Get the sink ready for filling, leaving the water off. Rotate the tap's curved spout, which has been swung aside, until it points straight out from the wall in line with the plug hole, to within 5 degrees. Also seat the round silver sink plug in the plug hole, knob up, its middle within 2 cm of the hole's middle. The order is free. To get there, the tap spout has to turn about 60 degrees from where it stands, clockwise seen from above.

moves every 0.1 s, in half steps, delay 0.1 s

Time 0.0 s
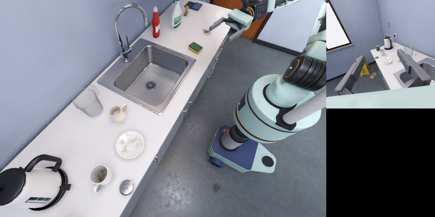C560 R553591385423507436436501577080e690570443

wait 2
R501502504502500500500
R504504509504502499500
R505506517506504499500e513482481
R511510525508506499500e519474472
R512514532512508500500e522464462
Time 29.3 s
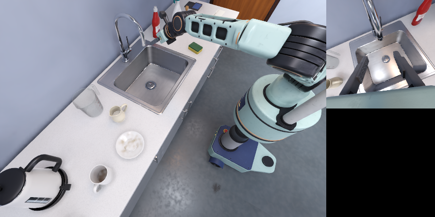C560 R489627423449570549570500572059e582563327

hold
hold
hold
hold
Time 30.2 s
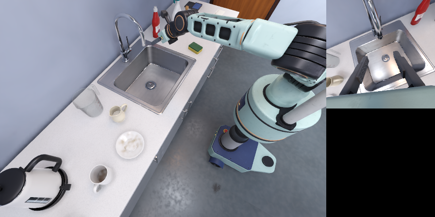C560 R490626422449570550570500572059e584562325

done
